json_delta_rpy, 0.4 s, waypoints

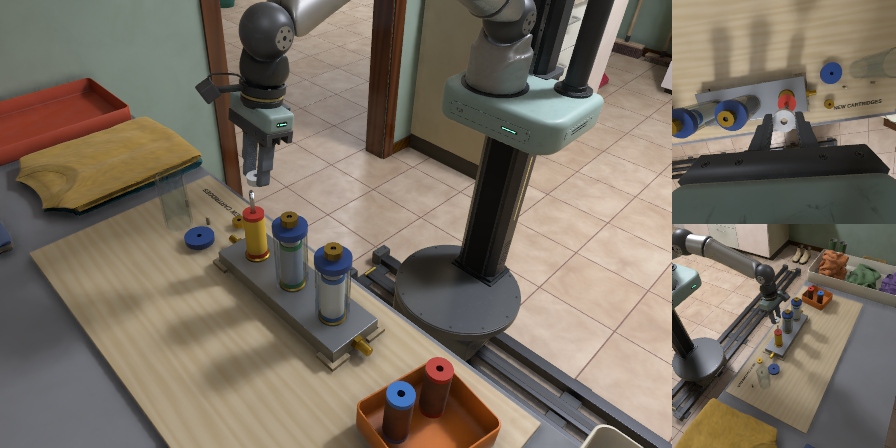R 770 13 215, 17 -1 -98, -8 -100 0, 31. Base. Camera 1173 619 688, -54 -56 -63, -73 69 1

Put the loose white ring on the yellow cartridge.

{"arm": {"position": {"x": 9.4, "y": -5.1, "z": -10.3}, "rotation": {"roll": -0.4, "pitch": -0.3, "yaw": 0.0}, "grip": 0.20}, "base": {"forward": 0.0, "left": 0.2, "turn_left": 0.0}}
